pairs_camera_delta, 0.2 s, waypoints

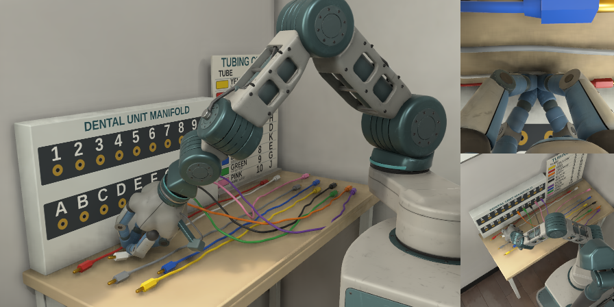R -188 173 893, -53 64 55, -85 -40 -36, 1, tips 0 -10 158, 10 0 158, 0 10 159, -10 0 159. Camera 1212, -1 -97 -23

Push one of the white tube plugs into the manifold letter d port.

position x=+1 y=-8 z=-3 rotation rx=+0.1 ry=+0.1 rz=-0.2 grip=+5 thumb thumb_x=+0 thumb_y=-7 thumb_z=-1 index index_x=+7 index_y=+0 index_z=-1 middle middle_x=+0 middle_y=+6 middle_z=-3 ring ring_x=-6 ring_y=+0 ring_z=-2
